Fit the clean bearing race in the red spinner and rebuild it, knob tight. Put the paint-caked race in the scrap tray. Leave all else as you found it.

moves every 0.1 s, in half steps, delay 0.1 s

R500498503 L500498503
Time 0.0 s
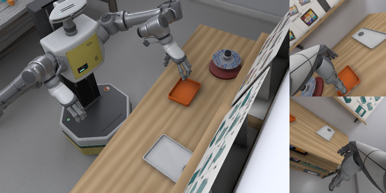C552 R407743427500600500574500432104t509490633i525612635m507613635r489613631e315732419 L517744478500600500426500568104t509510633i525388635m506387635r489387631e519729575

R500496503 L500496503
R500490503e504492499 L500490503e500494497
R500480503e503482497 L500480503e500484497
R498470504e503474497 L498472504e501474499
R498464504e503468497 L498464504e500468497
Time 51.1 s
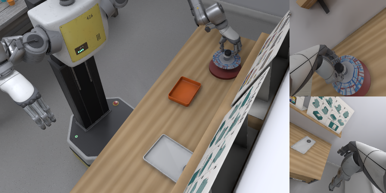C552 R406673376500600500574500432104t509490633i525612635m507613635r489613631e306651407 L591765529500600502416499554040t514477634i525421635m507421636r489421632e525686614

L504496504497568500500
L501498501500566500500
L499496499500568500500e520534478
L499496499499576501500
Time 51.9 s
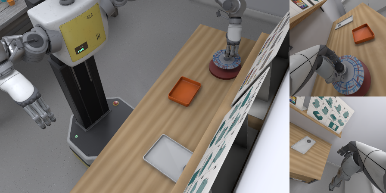C552 R406673376500600500574500432104t509490633i525612635m507613635r489613631e306650408 L592765529501600500521499598039t514477634i525422635m507422636r489421632e533694604

L497498500501604501500
L496496498501582501500
L496496498503542503500
hold
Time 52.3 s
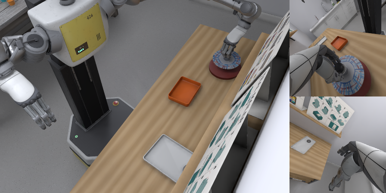C552 R406673376500600500574500432104t509490633i525612635m507613635r489613631e306650408 L592765529501600498578501562039t514477634i525422635m507422636r489421632e540703585

hold
hold
hold
L500498500501498499500t500497500i500502500m500503500r500502500
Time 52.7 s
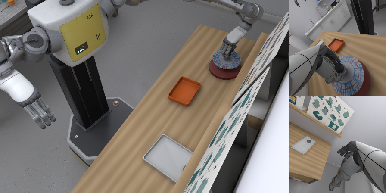C552 R406673376500600500574500432104t509490633i525612635m507613635r489613631e306650408 L592765529500600500581500558039t514477634i525422635m507422636r489421632e541703583

L499498501501494499500t501494500i500505500m500506500r500505500
L497498503500486500500i500505500r500505500e497494511
L496498501499474499500t501495500i500505500m500506500r500505500
L497498503499450499500t500499500i500501500m500502499r500506500
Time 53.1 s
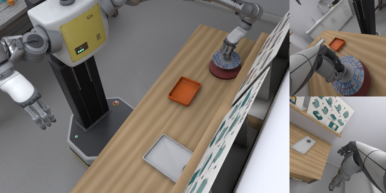C552 R406673376500600500574500432104t509490633i525612635m507613635r489613631e306650408 L592765529500600500578500562031t515472634i525425636m507425636r489425632e541702584

L498498504500426500500t501486496i499508498m500505498r500506500
L498498504500410500500t503472491i498514496m499508497e465462585
Re506508492 L497498503499404499500t504467487i498519494m499512496
L497498503499400499500t503469488
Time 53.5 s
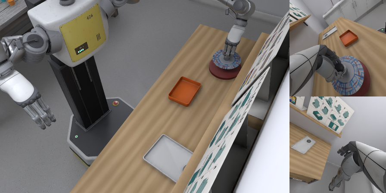C552 R406673376500600500574500432104t509490633i525612635m507613635r489613631e306651407 L592765529500600502540499591028t515470634i525426636m507426636r489431632e535697598

L499498501499402499500t503469488i498520494m500513495r500501500
L499498501497414497500t503470489i497519494
L500498500497424497500t503471489
L500498500499430499500t502473490i497517495m499512496
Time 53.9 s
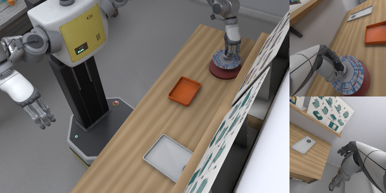C552 R406673376500600500574500432104t509490633i525612635m507613635r489613631e306651407 L591765529500600502480498598026t515469634i526427635m507426636r489432631e528685610

L499498501499432499500t502474491i498516495
L500496500499432499500t502475491m499511496
L500498500499426499500t502476492i498515496m500511497e497534508
L500498500499414499500t502476492
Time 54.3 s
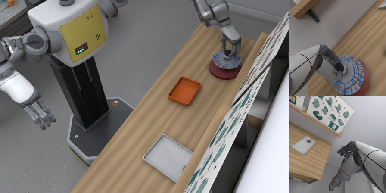C552 R406673376500600500574500432104t509490633i525612635m507613635r489613631e307651407 L591765529499600501430498572027t515469634i526427635m506426636r489433631e525683614

L500496500499406499500t502476492i497514496m500510497
L500498500500402497500t502477492
L500498500501402499500t502477492i498513496
L500496500500400500500t502477493m499509497e537566432
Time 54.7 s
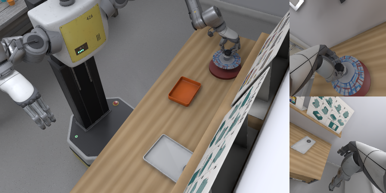C552 R406673376500600500574500432104t509490633i525612635m507613635r489613631e307651407 L591765528500600500401500514027t515470634i525427635m507427636r489433631e528694611

L501496501501402501500t502476492
L501496501503404500500t502476492
L499496501503418500500t502475492e529544423
L499496501503454500500t502475492m500508497
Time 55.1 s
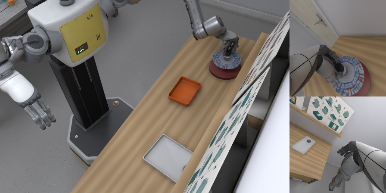C552 R406673376500600500574500432104t509490633i525612635m507613635r489613631e306650408 L591765528500600499416499446027t515471634i526428635m506427636r489433631e535707597

Lt502475492
Lt502475492
Lt502475492
L499496501500504500500t501485496i499507498m500505498
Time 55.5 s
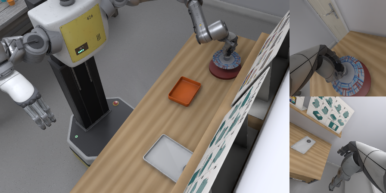C552 R406673376500600500574500432104t509490633i525612635m507613635r489613631e306650408 L591765528500600500429500430027t515471634i526428635m506427636r489433631e536710592

L499496501500510500500t500497500i500501500m500501500
L499496501500526500500t500501500i500499500m500499500r500499500
L499498501499554501500
L498498504499578501500t500500499i500499500m500499500r500498500
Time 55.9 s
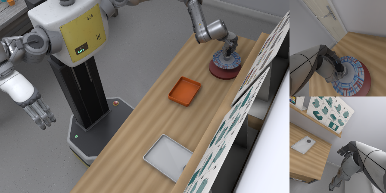C552 R406673376500600500574500432104t509490633i525612635m507613635r489613631e306650408 L591765528500600500423500436030t515473635i526427635m506426636r489433631e536709594

L497498506500592500500i500499500m500499500r500498500
L496500504500598500500t500503500i500496500m500496500r500495500e468436566
L497500503499600501500t499505500i500495500m500495500r500492500
L499498501499602501500t499504500i499495500m500497499r500491500
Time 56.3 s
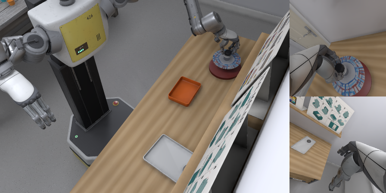C552 R406673376500600500574500432104t509490633i525612635m507613635r489613631e306650408 L591765528500600501400500493033t515474634i526425635m506425636r489430631e530698607

L499498501499600501500t500502500i499498500
L498498504497596500500i499500500
L500496503496584501500t500499500e496452501
L501496501496574501500i500501500
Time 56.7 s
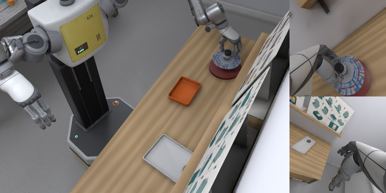C552 R406673376500600500574500432104t509490633i525612635m507613635r489613631e306651407 L591765529500600502420499560040t514478634i525421635m506422635r489421632e525686614

L501496501497568500500
L500498503500566500500
L500496500500568500500
L499496499499576501500e526550470
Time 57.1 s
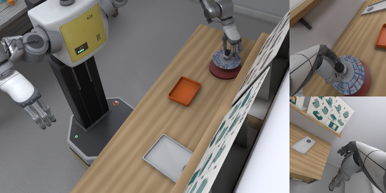C552 R406673376500600500574500432104t509490633i525612635m507613635r489613631e306651408 L592765529501600501460499592039t514477634i525422635m506422635r489421632e527682612

Re503504494 L499496499499588501500
L497498500500596503500
L499498499500598503500
L499498499501600501500
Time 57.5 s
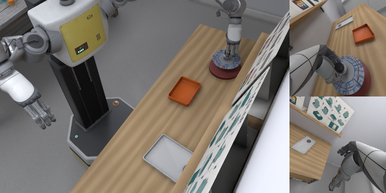C552 R406673376500600500574500432104t509490633i525612635m507613635r489613631e306651408 L592765529501600500521500598039t514477634i525422635m506422635r489421632e533693603

L499498499503604500500e543538388
L497498500503582500500
L497496500501542501500
hold
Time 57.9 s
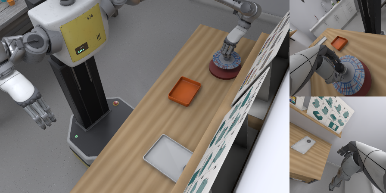C552 R406673376500600500574500432104t509490633i525612635m507613635r489613631e306650408 L592765528501600499578500562039t514477634i525422635m506422635r489421632e540701585

L497498503503500500500
hold
hold
L497498500501498501500t500497500i500503500m500503500r500504500
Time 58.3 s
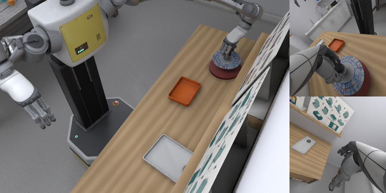C552 R406673376500600500574500432104t509490633i525612635m507613635r489613631e306650408 L592765529500600499581500558039t514477634i525422635m506422635r489421632e541702583

L499498501500494500500t501494500i500507500m500507500r500505500
L499496501500486500500t501491500i500505500m500510500r500505500
L497494503500474500500t501496500i500502500m500505500r500506500
L497494503500454500500t500496499i499504499m500501499r500506500
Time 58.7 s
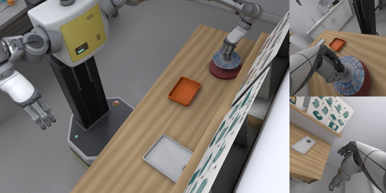C552 R406673376500600500574500432104t509490633i525612635m507613635r489613631e306650408 L592765528500600500578500562030t515472634i525425636m507426636r489425632e541702584

L498496504500434500500t502482495i499511497m500505498e475476567
L498496504499424499500t503469489i498518494m500509496
L497496503499424499500t504466486i498521493m499511495
L497494503499424499500t503466487i497522493m499513495r500501500
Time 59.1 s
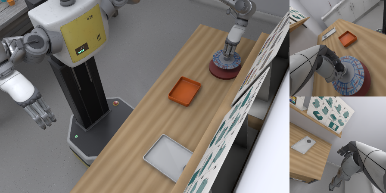C552 R406673376500600500574500432104t509490633i525612635m507613635r489613631e307651407 L592765529500600501546499589028t515470634i525426635m507426636r489431632e536697597

L499494501499424499500t503467487r500502500
L499496501499424499500t503468487
L499496501500424497500t503469488i498521494
L500496503500426497500t503470489i498520494m500512496
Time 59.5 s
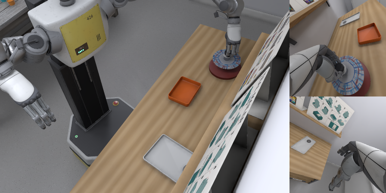C552 R406673376500600500574500432104t509490633i525612635m507613635r489613631e307651407 L592765529500600501492499600027t515469634i525427635m506427635r489433631e530688608

L500496503499430499500t502472490i498519494m500511496
L499496501499432499500t502474491i497518495
L497496500499432499500t502475492i497517495m500511497
L497498500499430499500t502476492m500510497
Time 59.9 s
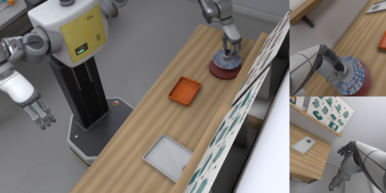C552 R406673376500600500574500432104t509490633i525612635m507613635r489613631e307651407 L591764529499600501444498583027t515469634i526427636m506426635r489433631e526682613

L497498500499426499500t501476492i498516495
L500498500499424499500t501477492
L500498500499424499500t501477493e516538482
L500498500501426499500t501477493
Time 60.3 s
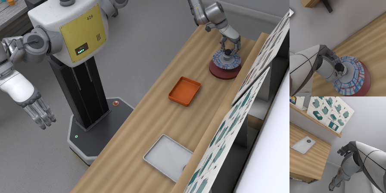C552 R406673376500600500574500432104t509490633i525612635m507613635r489613631e307651407 L591764529499600500410499543027t515470634i525427636m507427636r489433631e526687614

L500498500501426499500t501477493i498515496
L499498499500424500500t501476492m500509497
L500498500500424500500t501476492m500508497e530544447
L500500500501426501500t501476492
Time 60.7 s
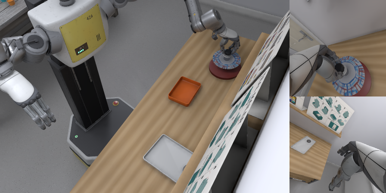C552 R406673376500600500574500432104t509490633i525612635m507613635r489613631e307651407 L591764528500600500401500489027t515471634i525428635m507427636r489433631e530696607

L500500500501426501500t501476492
L499500499501434501500t501475492
L497500500503448500500t501475492
L499498501503468500500t501475492
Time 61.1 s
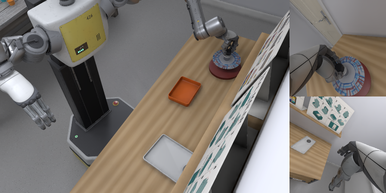C552 R406673376500600500574500432104t509490633i525612635m507613635r489613631e306650408 L591764528500600499417499445027t515471634i525428635m507427635r489433631e536705596

L499498501t501475492
Lt501479494i499512497
Lt501477493i499513496
Lt500483495i499510497m500506497
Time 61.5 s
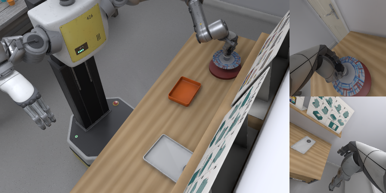C552 R406673376500600500574500432104t509490633i525612635m507613635r489613631e306650408 L591764528500600500429500430027t515471634i525428636m507427635r489433631e537707592

Lt500483495
L499496501t500483496m499506498
L499492501t500481495m499507498
L499490501t501479494i498511497
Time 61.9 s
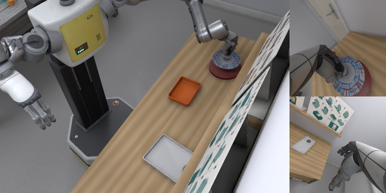C552 R406673376500600500574500432104t509490633i525612635m507613635r489613631e306650408 L591764528500600501429500430028t515471634i525428635m507427635r489433631e537707592

L499490501t501479494
L499490501t501479494
L499490501t500480494
Lt500480494
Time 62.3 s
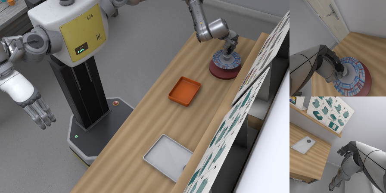C552 R406673376500600500574500432104t509490633i525612635m507613635r489613631e306650408 L591762528500600501429500430027t515471634i525428635m506427635r489433631e537706592

Lt500480494
Lt500480494
Lt500480494
L499496499500504500500t500480494
L500494494500510500500t500480494
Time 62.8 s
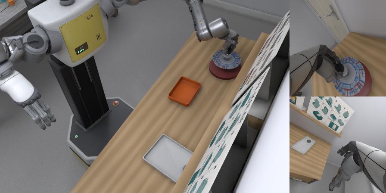C552 R406673376500600500574500432104t509490633i525612635m507613635r489613631e306650408 L591761528500600501429500430027t515471634i525427635m506427635r489433631e537706592

L503494492500520500500t500480494
L506496486497530500500t500480494
L506498483497536500500t500480494
L506498483500538500500t500479493i499512496m500508497e497488511
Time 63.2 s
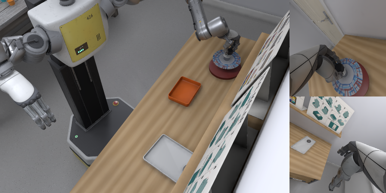C552 R406673376500600500574500432104t509490633i525612635m507613635r489613631e306650408 L592761526500600500420500440027t515471634i525427635m506427635r489433631e537705593

L508498482500538500500t500476492i499514496e497486511
L508498482499540499500t501473491i498516496m500510497e497486511
L506500483497540500500t501471490i498517495
L506500486497538500500t501470489i497518494m500512496r500501500
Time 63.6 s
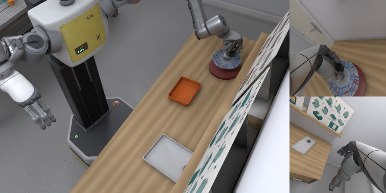C552 R406673376500600500574500432104t509490633i525612635m507613635r489613631e306650408 L594761521500600501405500469027t515470634i525427636m506427635r489433631e536702596

L506510486499532499500t501471489i498518494
L505524487499526499500t501472490i498517495m500511496
L503538492500516500500t500473491
L500548497t500474491i497516495
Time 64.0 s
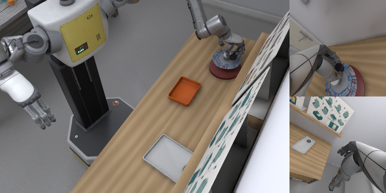C552 R406673376500600500574500432104t509490633i525612635m507613635r489613631e306650408 L596764518500600500400500491026t515470634i526428636m506427636r489434631e535702598

L500546500t500479494i498513497m500509497
L499534501t499484495i498511497m500508497
L497520503t499484495
L497506503499500499500t499484495i498510497
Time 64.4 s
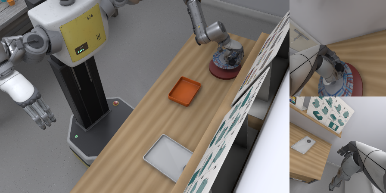C552 R406673376500600500574500432104t509490633i525612635m507613635r489613631e306650408 L596773518499600501400500492027t515471634i526428636m507427636r489434631e535707597

Lt499483496m500507498
Lt500478494i498512497m500508498
Lt500479494
Lt500490498i499506499m500504499
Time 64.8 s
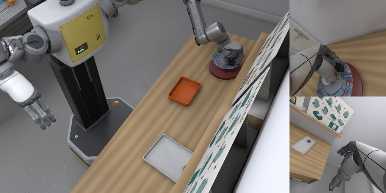C552 R406673376500600500574500432104t509490633i525612635m507613635r489613631e306650408 L596774518500600500400500492027t515471634i525428636m507427635r489434631e534707597

Lt500501500i500500499m500500499
Li500499500m500499500r500499500
Lt500501500
Li500499500m500499500r500498500
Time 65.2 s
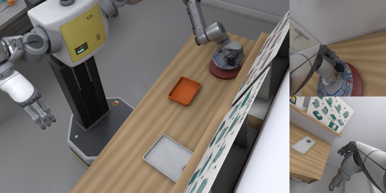C552 R406673376500600500574500432104t509490633i525612635m507613635r489613631e306650408 L596774518500600500400500492031t515473634i525426636m507426635r489434631e534707597

Lt500501500i500499500m500498500r500497500
Lt499505500i500494500m500494500r500494500
Lt498510500i500490500m500490500r500489500
Lt498511499i499489499m500489499r500489500
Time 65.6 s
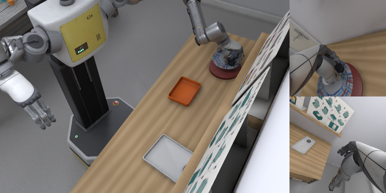C552 R406673376500600500574500432104t509490633i525612635m507613635r489613631e306650408 L596774518500600500400500492034t515474634i525425636m507424635r489430631e534707597

Lt499509499i499492499m500491499r500490500
Li499495499m500496500
Lt500497500i500499500
Lt501489500i500505500m500503500
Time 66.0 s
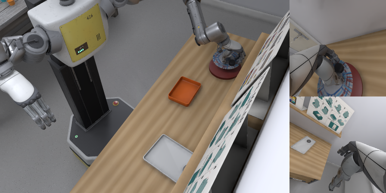C552 R406673376500600500574500432104t509490633i525612635m507613635r489613631e306650408 L596774518500600500400500492056t513485633i524413635m507413634r489418632e534707597

Lt502480498i500511500m500505500
Lt502474495i500515498m500508499
Lt501482496
L499484501t498514502i500495501m500499501
